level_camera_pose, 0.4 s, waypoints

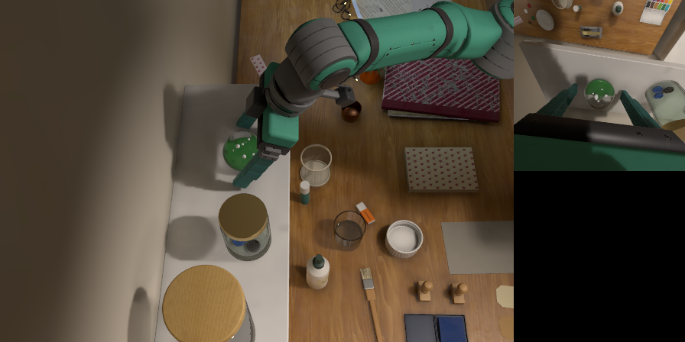R -78 802 467, -44 90 1, -4 0 -100, 105. Camera 827, -6 88 47, 100 7 0
R480700367456590501496500400105

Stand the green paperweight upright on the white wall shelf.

R480701367455589501496500400105
